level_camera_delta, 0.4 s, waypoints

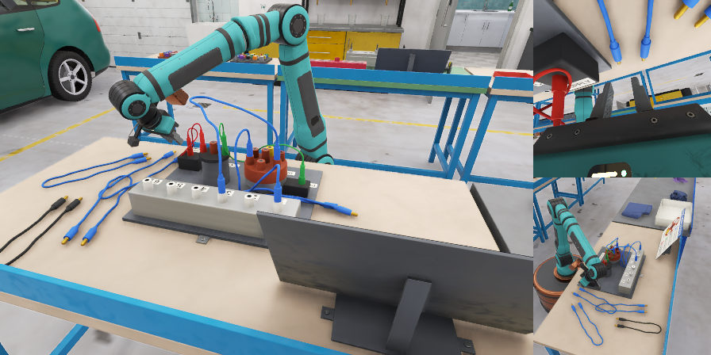R -302 416 965, 28 76 58, -90 0 43, 30. Base. Camera 485, 0 50 87, 100 0 0

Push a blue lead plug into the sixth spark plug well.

R499562498500505500500 B500500500
